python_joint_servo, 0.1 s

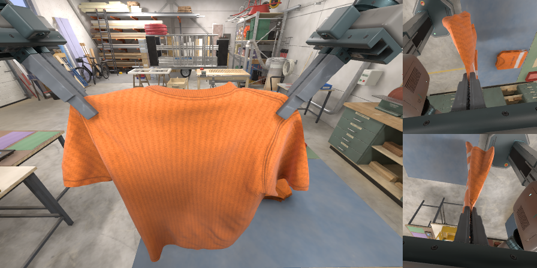R joints 118 51 -68 112 135 -92 -13, 425 -161 1561, 0 50 -87, -100 -1 -1, 3. L joints 122 58 -73 110 137 -94 -20, 423 217 1561, 1 -50 -87, 100 1 0, 3. Torso joints 931. Base. Head 0 31. Camera 145 0 1679, 85 0 -52, 0 -100 0
right.servo_j([2.063, 0.889, -1.186, 1.948, 2.352, -1.600, -0.233])
right.gripper.move(0.003)
left.servo_j([2.134, 1.008, -1.279, 1.923, 2.400, -1.647, -0.343])
left.gripper.move(0.003)
torso.move(0.931)
base.move(0.000, 0.000, 0.000)
head.move(0.000, 0.550)

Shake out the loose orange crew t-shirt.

right.servo_j([2.086, 0.920, -1.156, 2.030, 2.402, -1.580, -0.169])
left.servo_j([2.158, 1.044, -1.249, 2.003, 2.451, -1.637, -0.283])
left.gripper.move(0.000)
head.move(0.000, 0.552)
